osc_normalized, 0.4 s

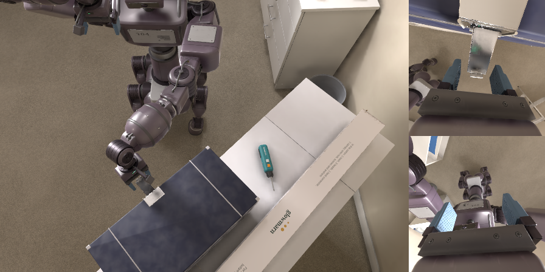R 449 -97 555, 0 0 -100, 0 -100 0, 94. L 852 5 224, 23 20 -95, 68 -73 1, 60. Camera 1157 242 1306, -41 0 -91, -2 100 0

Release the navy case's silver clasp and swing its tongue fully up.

[0.000, 0.000, 0.000, 0.000, 0.000, 0.000, -1.00, -0.020, -0.018, 0.028, 0.000, 0.000, 0.000, -0.27]
